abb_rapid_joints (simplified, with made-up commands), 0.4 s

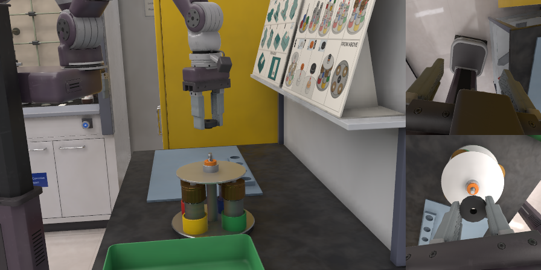R joints 115 42 11 85 1 42 -167, -130 -610 251, 1 0 -100, -79 62 0, 40. L joints -27 32 21 97 0 30 27, 413 4 232, 0 0 -100, 0 -100 0, 94. Torso joints 897. Base. Camera -1024 -873 442, 93 29 -23, 29 -96 -4
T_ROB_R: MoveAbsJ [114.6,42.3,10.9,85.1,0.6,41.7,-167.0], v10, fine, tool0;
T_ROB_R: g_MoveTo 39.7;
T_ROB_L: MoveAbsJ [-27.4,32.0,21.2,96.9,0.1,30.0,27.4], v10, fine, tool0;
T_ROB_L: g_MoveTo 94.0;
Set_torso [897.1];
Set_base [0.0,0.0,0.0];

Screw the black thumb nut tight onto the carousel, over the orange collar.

T_ROB_R: MoveAbsJ [114.3,46.3,12.1,83.0,0.2,39.1,-166.3], v80, fine, tool0;
T_ROB_R: g_MoveTo 29.8;
